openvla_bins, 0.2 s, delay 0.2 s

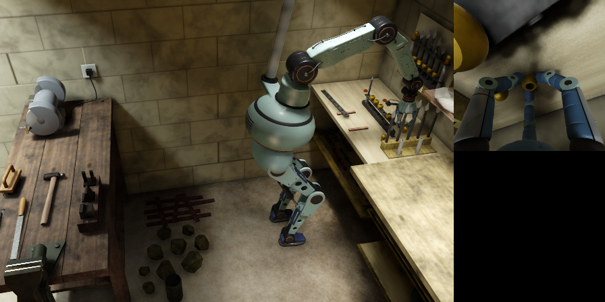R 908 -139 2190, 7 78 63, 75 -46 48, 24, tips 0 -20 146, 18 10 146, -17 10 146. Base. Camera 1963, 0 -79 -62

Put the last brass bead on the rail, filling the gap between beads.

124 107 117 128 116 120 18 128 128 128 128 128 128 128 128 128 128 128 128
